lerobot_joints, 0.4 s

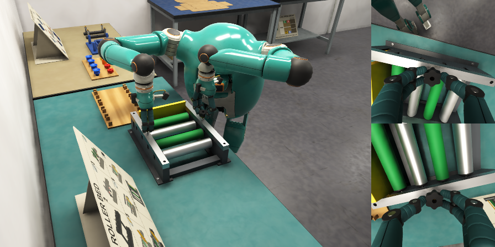R joints 113 56 -67 89 -84 99 -156, 549 -132 129, 1 0 -100, 81 59 0, 25, tips 0 -21 145, 12 22 146, -12 21 146. L joints 123 50 -73 119 -75 89 154, 381 31 128, 0 -1 -100, 53 85 0, 25, tips 0 22 145, 12 -20 146, -12 -22 146. Torso joints 390. Base. Camera 1360 319 765, -78 -29 -56, -36 93 2
{"right_j1.pos": 113.2, "right_j2.pos": 55.6, "right_j3.pos": -67.2, "right_j4.pos": 89.4, "right_j5.pos": -83.6, "right_j6.pos": 98.5, "right_j7.pos": -156.3, "right_grip.pos": 20, "right_thumb_x.pos": 0.0, "right_thumb_y.pos": -20.5, "right_thumb_z.pos": 144.7, "right_index_x.pos": 11.5, "right_index_y.pos": 21.7, "right_index_z.pos": 146.4, "right_middle_x.pos": -11.5, "right_middle_y.pos": 21.1, "right_middle_z.pos": 146.4, "left_j1.pos": 123.1, "left_j2.pos": 50.4, "left_j3.pos": -73.0, "left_j4.pos": 118.6, "left_j5.pos": -74.8, "left_j6.pos": 89.3, "left_j7.pos": 153.7, "left_grip.pos": 20, "left_thumb_x.pos": 0.0, "left_thumb_y.pos": 21.5, "left_thumb_z.pos": 145.1, "left_index_x.pos": 11.5, "left_index_y.pos": -20.1, "left_index_z.pos": 146.3, "left_middle_x.pos": -11.5, "left_middle_y.pos": -21.9, "left_middle_z.pos": 146.4, "t1.pos": 390.1, "forward.pos": 0.0, "left.pos": 0.0, "turn_left.pos": 0.0}

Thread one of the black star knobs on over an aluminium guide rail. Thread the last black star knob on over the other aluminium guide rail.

{"right_j1.pos": 112.2, "right_j2.pos": 55.4, "right_j3.pos": -67.5, "right_j4.pos": 90.1, "right_j5.pos": -84.3, "right_j6.pos": 97.6, "right_j7.pos": -155.7, "right_grip.pos": 8, "right_thumb_x.pos": 0.0, "right_thumb_y.pos": 9.1, "right_thumb_z.pos": 130.2, "right_index_x.pos": 11.5, "right_index_y.pos": -3.2, "right_index_z.pos": 136.4, "right_middle_x.pos": -11.5, "right_middle_y.pos": -3.8, "right_middle_z.pos": 136.1, "left_j1.pos": 122.0, "left_j2.pos": 50.2, "left_j3.pos": -73.7, "left_j4.pos": 119.4, "left_j5.pos": -76.1, "left_j6.pos": 88.5, "left_j7.pos": 154.1, "left_grip.pos": 8, "left_thumb_x.pos": 0.0, "left_thumb_y.pos": 0.8, "left_thumb_z.pos": 136.6, "left_index_x.pos": 11.5, "left_index_y.pos": -4.0, "left_index_z.pos": 140.2, "left_middle_x.pos": -11.5, "left_middle_y.pos": -3.0, "left_middle_z.pos": 139.4, "t1.pos": 390.1, "forward.pos": 0.1, "left.pos": 0.0, "turn_left.pos": 0.0}
